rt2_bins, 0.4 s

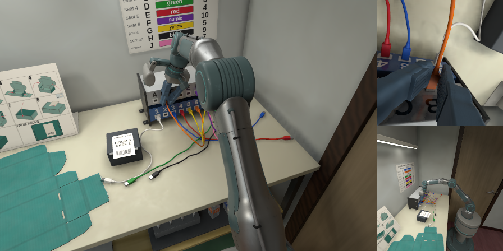R 715 103 137, 7 34 -94, -14 93 33, 12. Base. Camera -94 175 724, 73 -15 -67, -22 -97 -2

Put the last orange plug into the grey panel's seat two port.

0 132 128 128 128 128 127 238 128 128 128
